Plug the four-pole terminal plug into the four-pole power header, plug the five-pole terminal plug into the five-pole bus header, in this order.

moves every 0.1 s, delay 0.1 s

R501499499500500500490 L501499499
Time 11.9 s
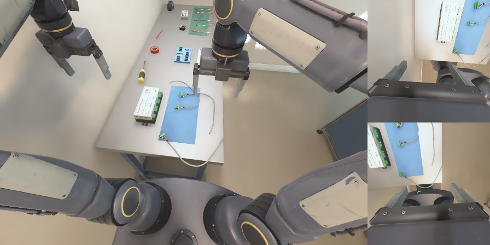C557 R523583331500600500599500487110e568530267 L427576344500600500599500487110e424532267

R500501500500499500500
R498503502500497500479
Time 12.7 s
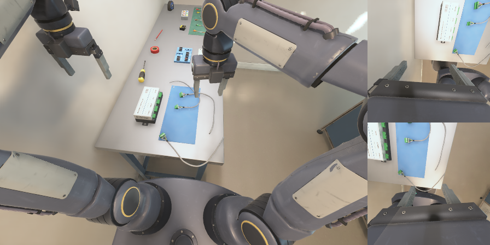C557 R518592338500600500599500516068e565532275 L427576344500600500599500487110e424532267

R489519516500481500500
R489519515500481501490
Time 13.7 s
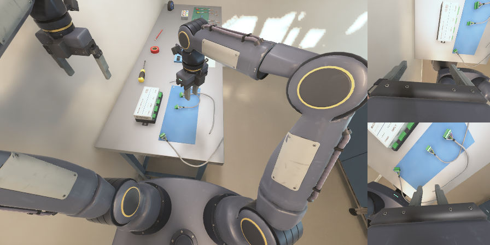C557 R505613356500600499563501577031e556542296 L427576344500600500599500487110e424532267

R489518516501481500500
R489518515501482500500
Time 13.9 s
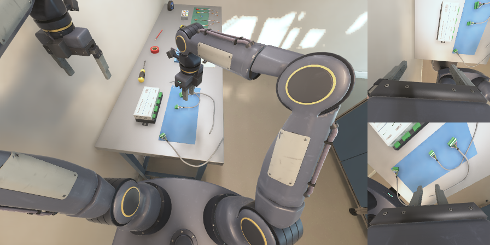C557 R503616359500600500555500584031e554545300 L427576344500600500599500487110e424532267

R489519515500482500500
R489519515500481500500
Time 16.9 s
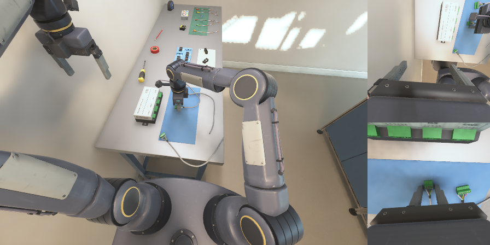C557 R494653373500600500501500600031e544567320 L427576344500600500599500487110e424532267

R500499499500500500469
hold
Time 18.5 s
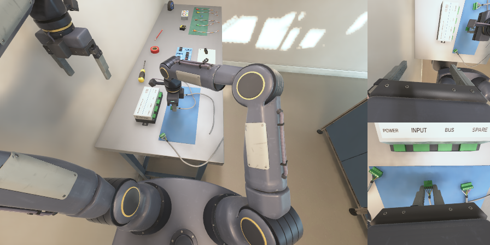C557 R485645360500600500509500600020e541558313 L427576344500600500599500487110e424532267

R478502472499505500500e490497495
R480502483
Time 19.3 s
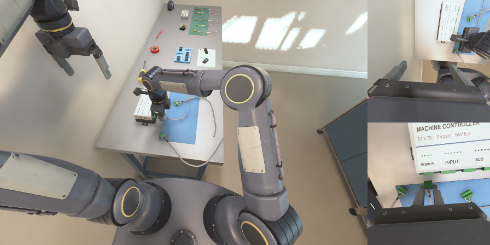C557 R474646353500600499514501599020e535559312 L427576344500600500599500487110e424532267

hold
hold
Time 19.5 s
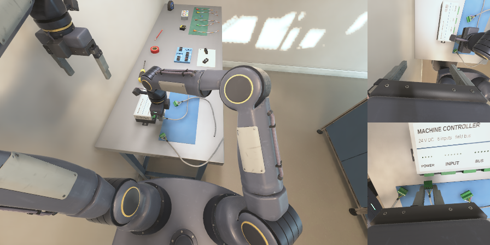C557 R474646352500600499514500599020e535559312 L427576344500600500599500487110e424532267

R500499501500501496500
R499499502500501491500
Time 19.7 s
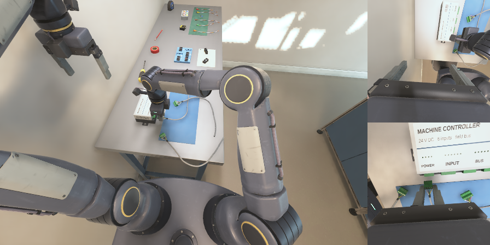C557 R474646353501600499514500599020e533560312 L427576344500600500599500487110e424532267

R497500502499500490500
R496499501499500492500
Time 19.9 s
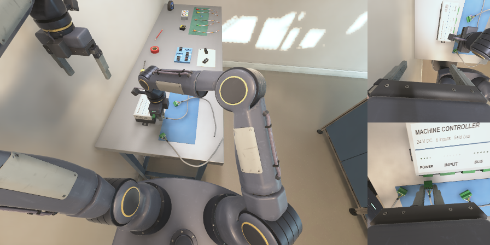C557 R473646353508600499514500599020e528562312 L427576344500600500599500487110e424532267

R498499500499500495500
hold
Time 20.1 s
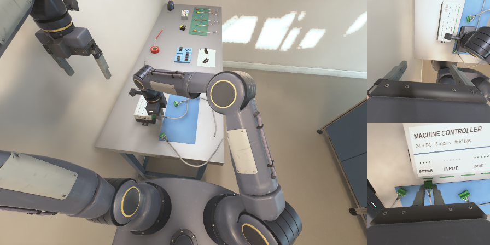C557 R472646354513599498514500599020e526563312 L427576344500600500599500487110e424532267

hold
hold
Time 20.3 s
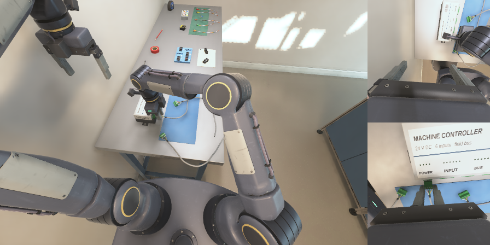C557 R472646354514599498514500599020e525564312 L427576344500600500599500487110e424532267

R500499499501500500500
hold
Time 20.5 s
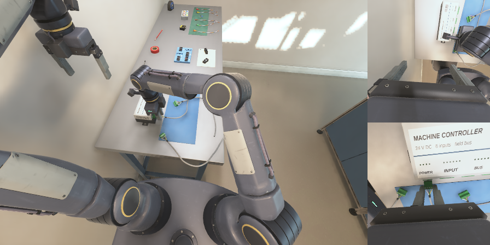C557 R472646354514599498514500599020e525564312 L427576344500600500599500487110e424532267

R498499499
R497499499
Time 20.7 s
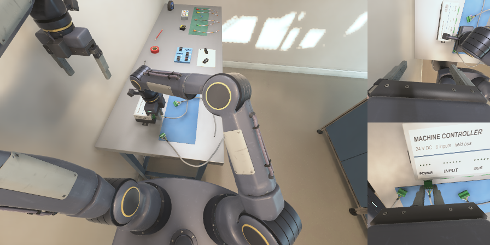C557 R472646354514599499514499599020e525564312 L427576344500600500599500487110e424532267

R497499499
R497499499
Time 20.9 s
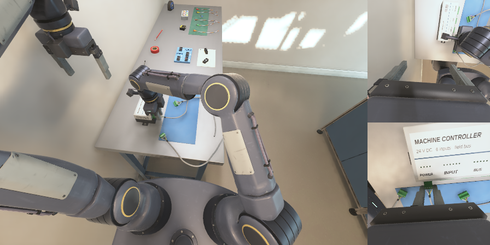C557 R471646354514599498514500599020e524564312 L427576344500600500599500487110e424532267

R497499499
R497499499
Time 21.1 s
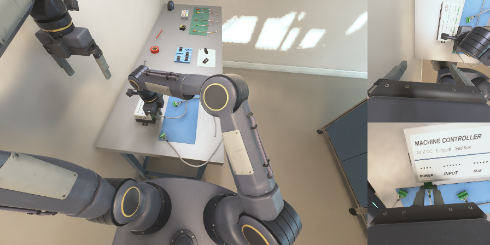C557 R471646354515599498514499599020e523564312 L427576344500600500599500487110e424532267

hold
hold
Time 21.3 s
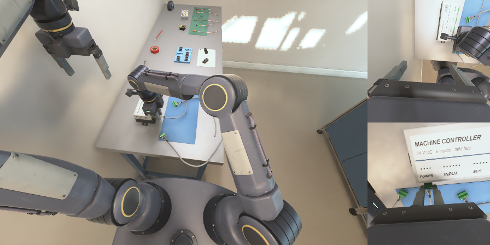C557 R470646354515599498514499599020e523565312 L427576344500600500599500487110e424532267

R496499499
R494499499
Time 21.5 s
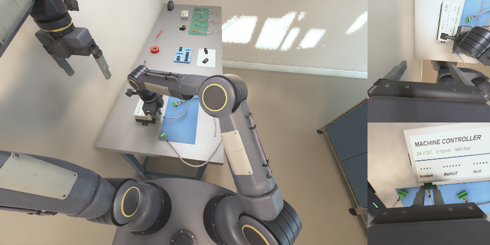C557 R470646354515599498514500599020e523565312 L427576344500600500599500487110e424532267

R492499500500500502500
R491499499
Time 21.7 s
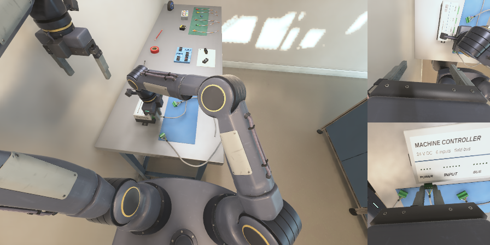C557 R470646354516599498514500599020e522565312 L427576344500600500599500487110e424532267

R490499499501500503500
R489499499501500504500
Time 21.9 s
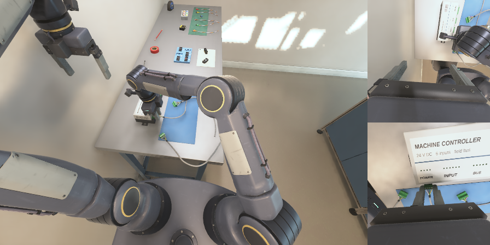C557 R469646354515599498515500599020e521566312 L427576344500600500599500487110e424532267

R488498499
R487498499 L500500499
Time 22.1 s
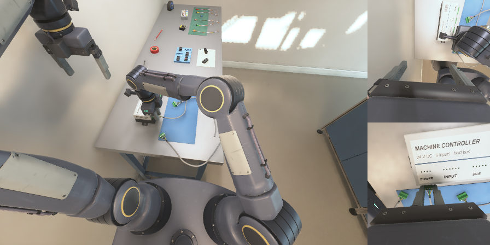C557 R468646354515599498515500599020e521566312 L427576344500600500599500487110e423532267

hold
hold
